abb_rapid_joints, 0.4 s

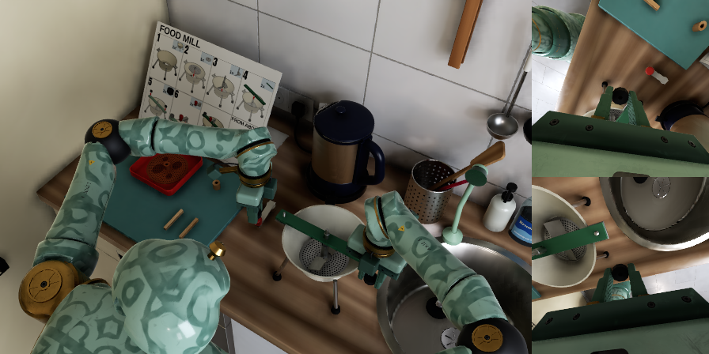R joints 123 35 -114 101 -98 94 -147, 472 -164 179, -1 1 -100, -3 -100 -1, 27. L joints 110 30 -96 97 -114 110 138, 478 126 179, -1 1 -100, 95 31 -1, 26. Torso joints 348. Base. Camera -131 -329 1186, 53 37 -76, 56 -83 -1
T_ROB_R: MoveAbsJ [123.1,34.9,-113.8,101.3,-97.5,94.0,-146.8], vmax, fine, tool0;
T_ROB_R: g_MoveTo 26.7;
T_ROB_L: MoveAbsJ [109.6,30.5,-95.8,96.9,-113.8,110.0,138.4], vmax, fine, tool0;
T_ROB_L: g_MoveTo 26.3;
Set_torso [347.7];
Set_base [0.0,0.0,0.0];

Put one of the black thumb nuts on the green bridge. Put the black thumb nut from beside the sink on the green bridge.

T_ROB_R: MoveAbsJ [118.8,23.3,-114.2,78.5,-95.4,96.0,-158.5], vmax, fine, tool0;
T_ROB_R: g_MoveTo 0.0;
T_ROB_L: MoveAbsJ [107.7,17.0,-95.4,74.7,-115.1,111.3,150.1], vmax, fine, tool0;
T_ROB_L: g_MoveTo 0.0;
Set_torso [350.2];
